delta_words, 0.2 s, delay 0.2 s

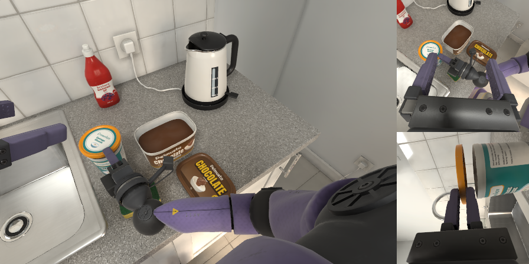R -201 405 269, -63 0 77, 0 100 0, 9. L -179 162 148, 35 50 79, 91 2 -42, 68. Camera 535, 0 77 64, 100 0 0

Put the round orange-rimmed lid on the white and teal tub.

R down 16 tipaway 0 close 3 L right 0 tipaway 0
